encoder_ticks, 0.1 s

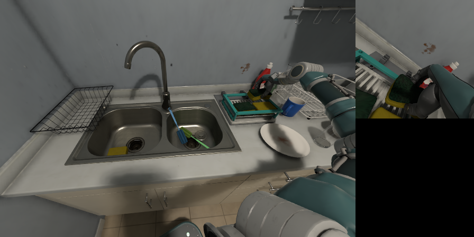R joints 128 94 -118 65 92 -50 -12, 468 -718 985, 19 -7 -98, 92 -33 21, 41, tips 14 12 124, 24 68 126, 7 67 126, -10 41 61, -21 40 55. Torso joints 624. Base. Head -25 44. Camera 126 -42 1349, 65 -30 -70, -42 -91 0
3509,3119,709,2787,3090,1479,1914,41,14,12,124,24,68,126,7,67,126,-10,41,61,-21,40,55,624,0,0,2048,1763,2548

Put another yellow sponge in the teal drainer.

3488,3124,692,2792,3108,1514,1911,27,15,20,124,23,65,125,6,64,125,-10,41,63,-21,40,56,624,0,0,2048,1763,2548
